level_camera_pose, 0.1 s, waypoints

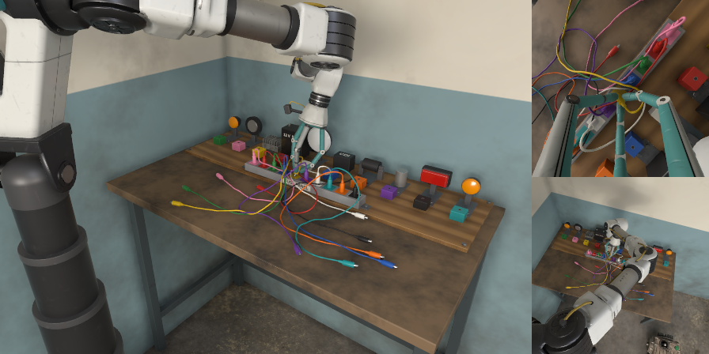R 91 549 1123, -27 96 -10, 46 21 86, 7, tips 0 -11 197, 8 5 198, -8 5 198. Base. Camera 608, -1 46 89, 100 1 0
R523637531473596490546521586007t500500500i500500500m500500500 B500500500

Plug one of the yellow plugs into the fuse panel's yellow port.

R524638532473596491546521586026t500522491i472484485m529483485
